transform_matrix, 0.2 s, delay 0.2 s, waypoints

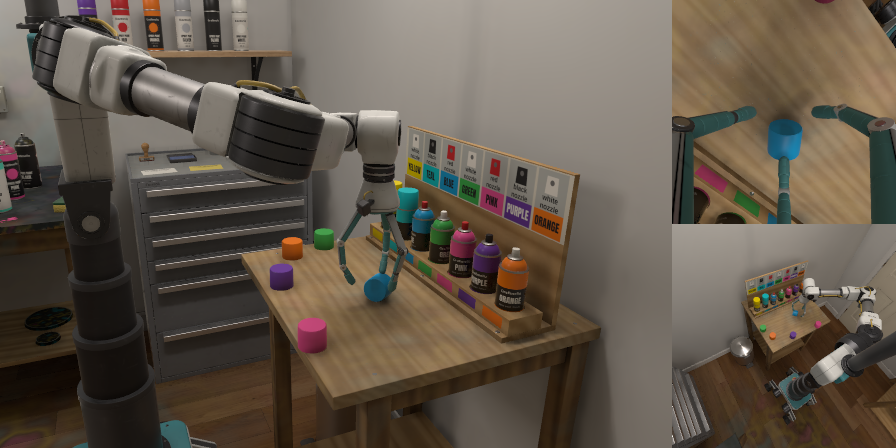R 508 -277 913, 0 0 -100, -25 97 0, 79, tips 0 -46 200, 40 23 200, -40 23 200. Base. Camera 50 -1131 1364, 38 87 -33, 92 -40 1
matrix: -0.969 -0.245 -0.001 0.508 -0.245 0.969 0.000 -0.277 0.001 0.000 -1.000 0.913; gripper: 0.079; thumb: 0.000 -0.046 0.200; index: 0.040 0.023 0.200; middle: -0.040 0.023 0.200
base: 0.000 0.000 0.000

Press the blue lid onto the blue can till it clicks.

matrix: -0.966 -0.257 0.000 0.520 -0.257 0.966 -0.004 -0.268 0.002 -0.004 -1.000 0.908; gripper: 0.080
